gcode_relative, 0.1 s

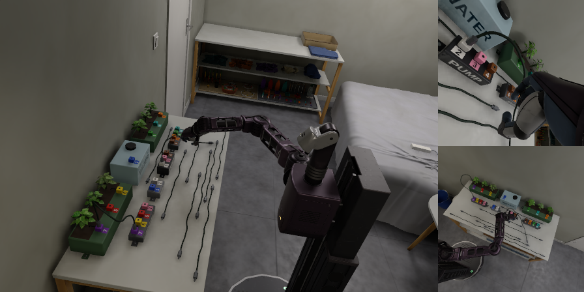R 551 -442 139, -12 -35 -93, 94 -34 0, 14, tips 14 21 91, 14 58 91, 5 37 62, -8 34 55, -18 33 50. Base. Camera 352 900 1075, 3 -82 -57, -99 -12 12

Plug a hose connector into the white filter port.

G91 G1 X0.0 Y0.4 Z0.3 A0.0 B0.0 C0.0 S14.3
M100 (base) 0.0 -1.8 0.0
